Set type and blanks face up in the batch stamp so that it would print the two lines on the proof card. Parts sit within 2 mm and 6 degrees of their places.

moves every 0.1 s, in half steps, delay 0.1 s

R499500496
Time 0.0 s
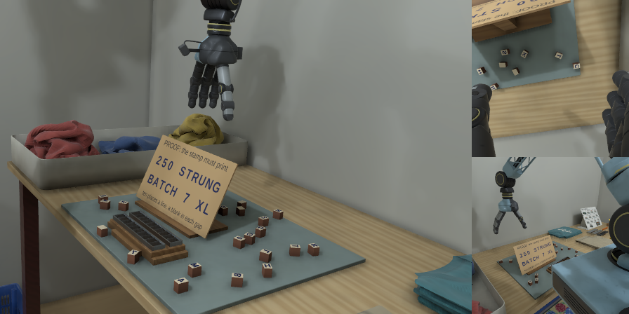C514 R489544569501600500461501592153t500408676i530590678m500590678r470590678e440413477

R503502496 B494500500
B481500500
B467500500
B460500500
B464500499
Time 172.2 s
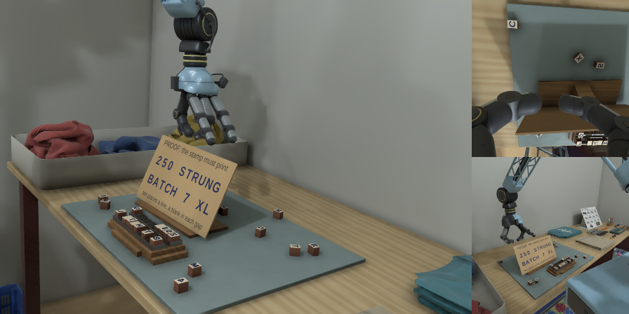C514 R478566565504600493559492420020t500477658i530624657m500520661r470623658e424420487

R519586588
R518588580
R519582563
R517568547
R517550525
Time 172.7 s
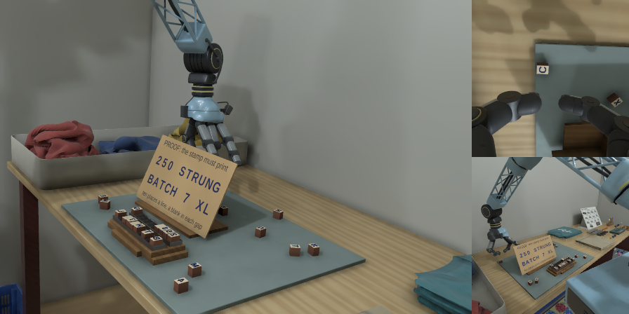C514 R482587587505600492559491420020t500477658i530624657m500520661r470623658e433442507

R515534510
R510518500
R505508497
hold
hold
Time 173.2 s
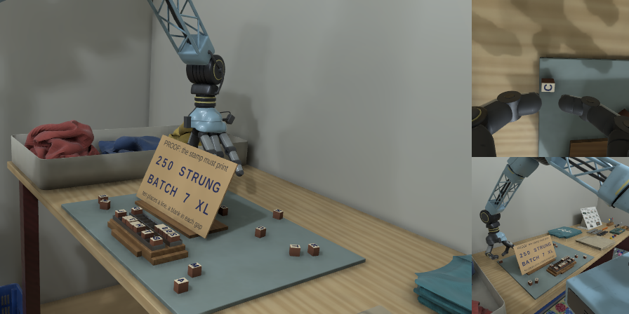C514 R484593590505600493560491420020t500477658i530624657m500520661r470623658e435449511

hold
R503514496
R504526499e493548549
R504532499
R504528499
R500522498
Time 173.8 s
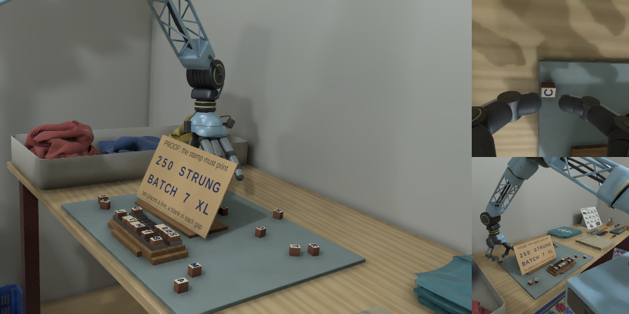C514 R485596590505600493559491420020t500477658i530624657m500520661r470623658e437451512

R500516498
hold
R503506496
Rt500502500m500498500
Rt500505500m500494500
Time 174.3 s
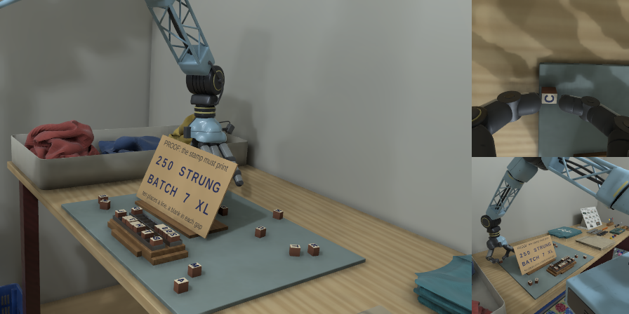C514 R485600590505600493560491420020t500477658i530624657m500520661r470623658e437453513

hold
Rt500504500
Rt500500499m500498498r500501499
Rt500501498i500495504m500495496r500498502
Ri500493506m500495497r500494505
